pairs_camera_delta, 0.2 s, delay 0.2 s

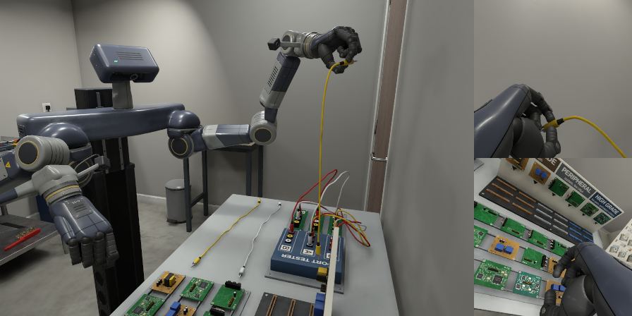R -264 205 589, 0 97 26, 82 15 -55, 10, tips 17 29 107, 18 64 108, 7 43 74, -10 41 66, -21 39 60. L 248 -202 679, 30 84 -44, -29 52 80, 0, tips 15 -38 105, 19 -57 108, 6 -45 63, -10 -42 56, -22 -42 51. Base. Camera 508, 0 -97 -26

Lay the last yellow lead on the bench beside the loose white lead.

R: position x=+0 y=+0 z=+0 grip=+1 thumb thumb_x=+0 thumb_y=+0 thumb_z=+0 index index_x=+0 index_y=+0 index_z=+0 middle middle_x=+0 middle_y=+0 middle_z=+0 little little_x=-1 little_y=+0 little_z=-1 | L: position x=-94 y=+4 z=+16 rotation rx=+0.3 ry=+1.1 rz=+0.5 grip=+1 thumb thumb_x=+6 thumb_y=-25 thumb_z=-19 index index_x=+6 index_y=+26 index_z=-21 middle middle_x=+0 middle_y=+0 middle_z=+0 ring ring_x=+0 ring_y=+1 ring_z=+1 little little_x=+0 little_y=+0 little_z=+0 | base forward=+0 left=+0 turn_left=+0.0
